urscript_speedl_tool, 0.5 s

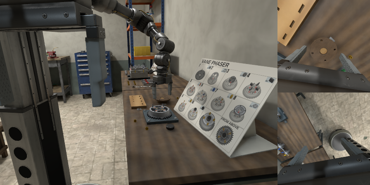R -109 56 200, 0 100 0, -99 0 10, 110. L 131 306 1001, 0 100 0, 81 0 58, 110. Base. Camera 352, -1 27 96, 100 3 0

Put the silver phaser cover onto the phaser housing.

speedl(in_tool([0.000, 0.000, 0.000, 0.00, 0.00, 0.00]), a=5) # right
rq_move(0) # right
speedl(in_tool([-0.001, 0.000, 0.016, 0.00, 0.01, 0.00]), a=5) # left
rq_move(0) # left
set_base([0.000, 0.000, 0.000])
